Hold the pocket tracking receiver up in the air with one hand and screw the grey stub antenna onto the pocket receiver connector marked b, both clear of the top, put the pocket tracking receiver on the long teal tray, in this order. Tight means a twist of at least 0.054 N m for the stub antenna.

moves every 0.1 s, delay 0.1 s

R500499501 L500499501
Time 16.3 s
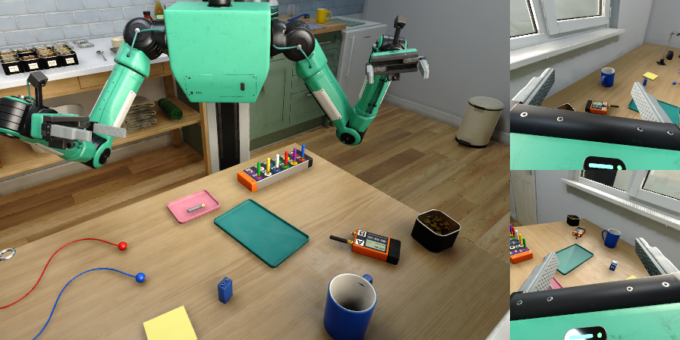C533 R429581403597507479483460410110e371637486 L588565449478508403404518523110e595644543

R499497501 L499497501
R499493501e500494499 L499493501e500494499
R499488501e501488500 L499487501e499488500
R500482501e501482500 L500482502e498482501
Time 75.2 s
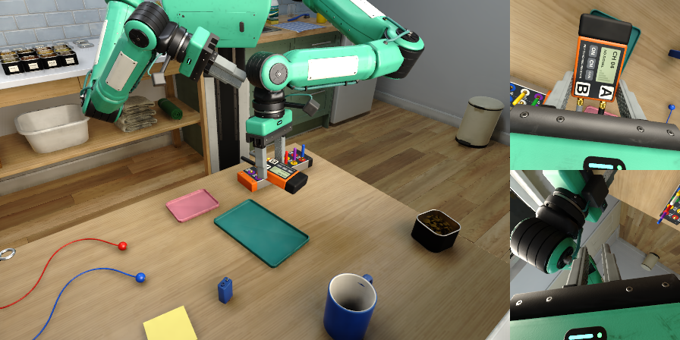C533 R496561429586550498460572557019e395593478 L511609407511598485437495422059e585554462

L486532492498510493500
L493534497499505496500
L498535500
L499536501499501499500
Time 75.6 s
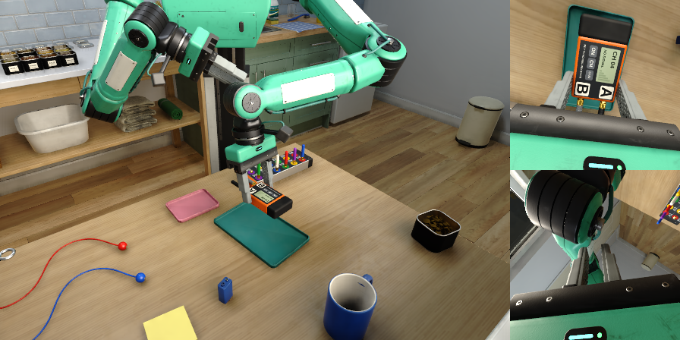C533 R496562429586550498460572557019e395593478 L507624404516597483430499429059e578559460

L500534501
L500530502
L500521501500501500500
L500514501
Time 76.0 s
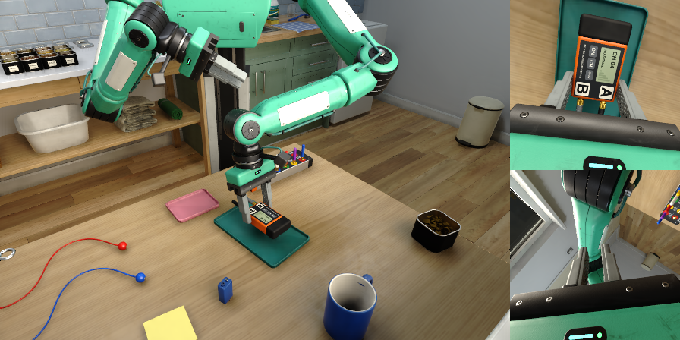C533 R496562429586550498460572557019e395593478 L508637404517597482429499429059e575564462

L499505501
hold
hold
hold
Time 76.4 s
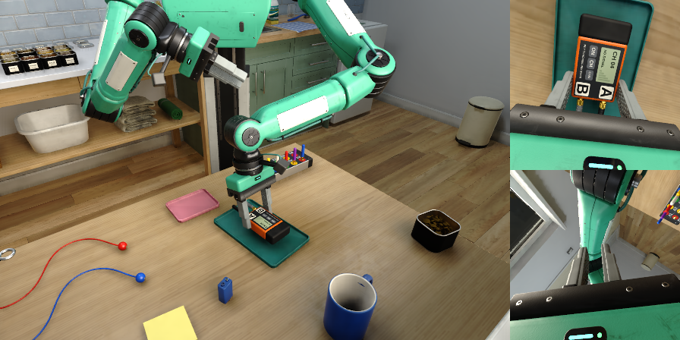C533 R496562429587550498460572557019e395593478 L507639404517597482429499430059e575565462

hold
hold
R500499501
L500499501
hold
R500499501
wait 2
L500499501
L500501501
L500504501
L499504501
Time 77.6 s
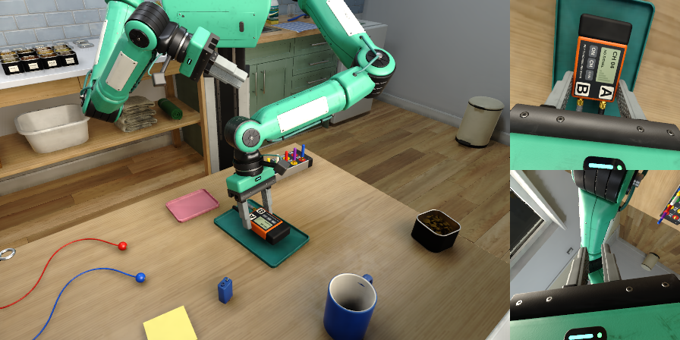C533 R497562429587550498460572557019e395593478 L508640404517597482429499430059e574566462

L499504501
L499503501
L500504501
L500504500
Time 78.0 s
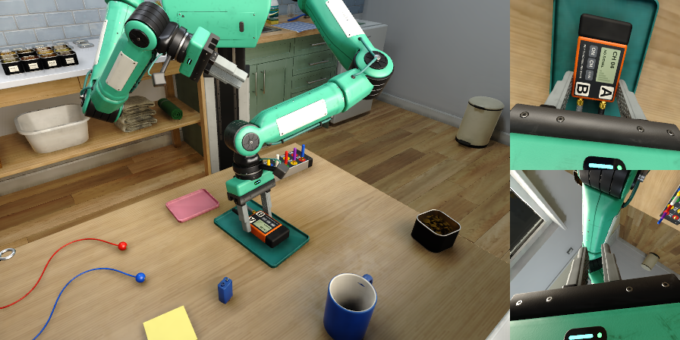C533 R496562429587550498460572557019e395593478 L507642405517597482429499430059e574566463

L500504501
L500503501
L500498501
hold
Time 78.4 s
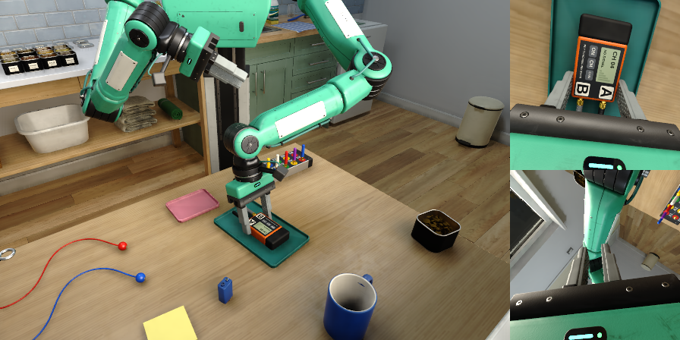C533 R496561429587550498460572557019e395593478 L507643404517597482429500430059e573567463

hold
hold
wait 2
L500499501500500500519
hold
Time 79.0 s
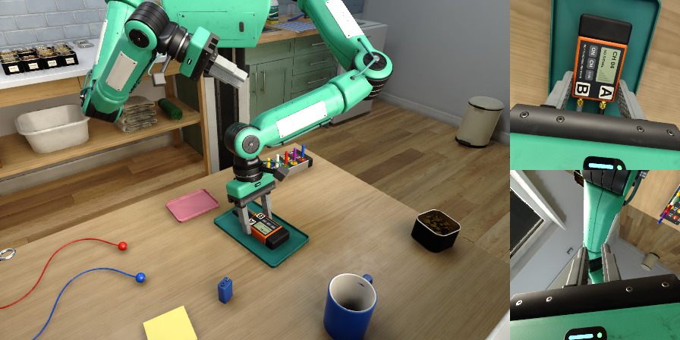C533 R496562429587550498460572557019e395593478 L507643404516597482429499430067e574567463

hold
hold
L500498501
L500493501
L500485501
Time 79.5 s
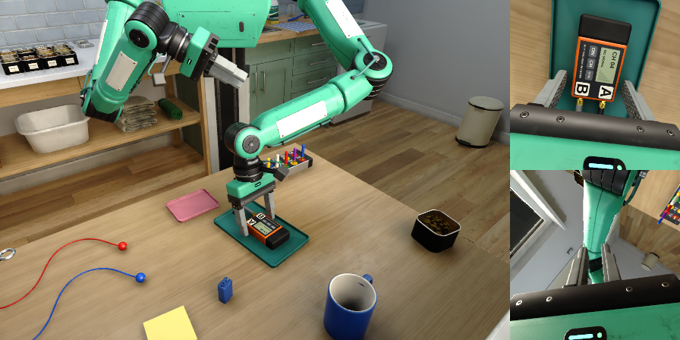C533 R496562429587550498460572557019e395593478 L507642404517597482429499430078e574567463

L500476501
L501470501
L506468501
L513468501
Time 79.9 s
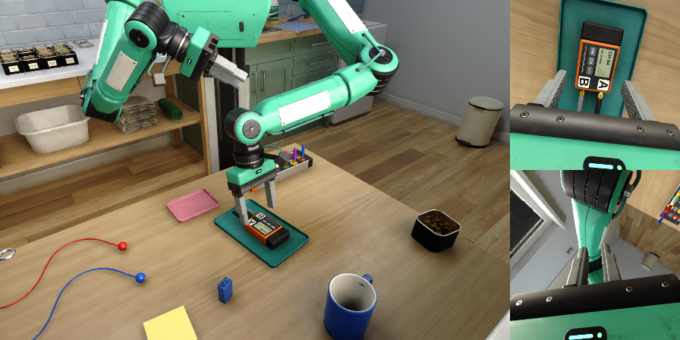C533 R496562429587550498460572557019e395593478 L508631404516597482429499430078e577562462

L522469501
L526472501
L523478500
L516486500500500499500
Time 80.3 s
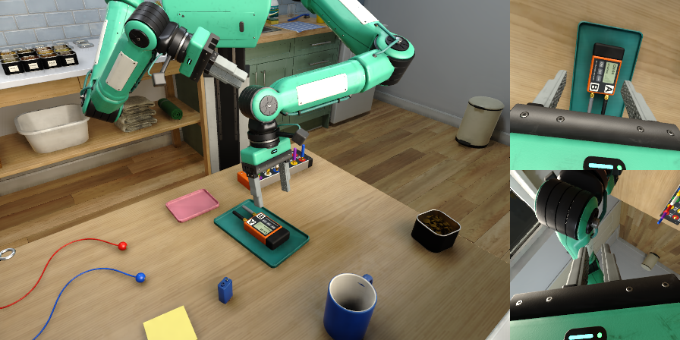C533 R497561429587550498460572557019e395593478 L518620404516597482429499430078e586556464

L507493501
hold
L499499501
hold
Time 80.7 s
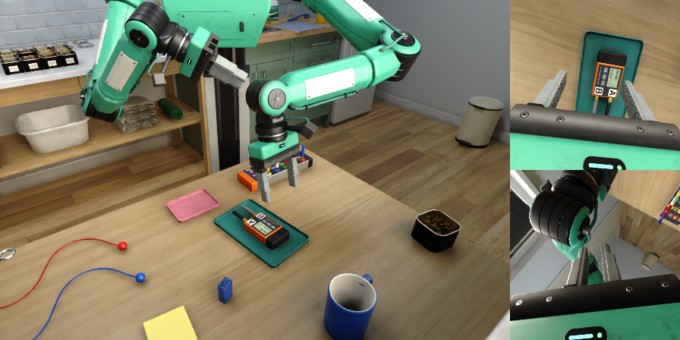C533 R496562429587550498460572557019e395593478 L520618404517597482429500430078e588555464

hold
hold
hold
hold
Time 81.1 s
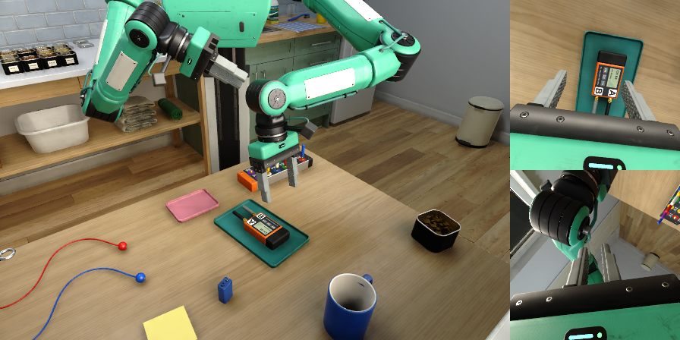C533 R497562429586550498460572557019e395593478 L520618404517597482429500430078e588555464

hold
hold
hold
hold
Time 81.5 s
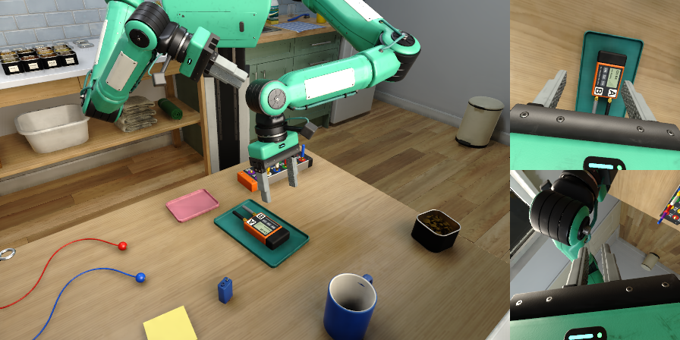C533 R497562429586550498460572557019e395593478 L520618404517597482429500430078e588555464

done
